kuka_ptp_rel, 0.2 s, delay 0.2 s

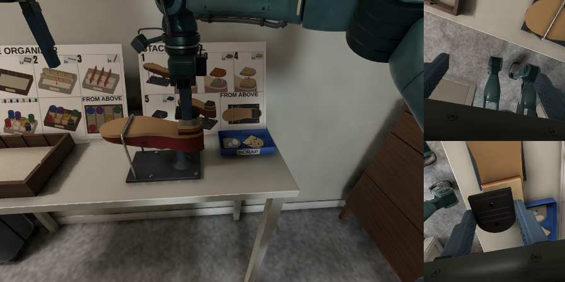R joints 121 9 -112 65 -55 90 147, 521 -38 189, -2 0 -100, 99 -12 -2, 49. L joints 144 30 -126 72 -47 101 -148, 481 228 318, 0 0 -100, 0 -100 0, 110. Torso joints 263. Base. Camera 114 -16 404, 78 -15 -61, -19 -98 0

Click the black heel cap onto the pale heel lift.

R: PTP_REL {A1 -0.29, A2 0.10, A3 -0.14, A4 0.24, A5 -0.18, A6 -0.39, A7 0.04}
R: GRIP(43.2)
L: PTP_REL {A1 -0.04, A2 -0.02, A3 -0.01, A4 -0.06, A5 0.00, A6 0.00, A7 -0.03}
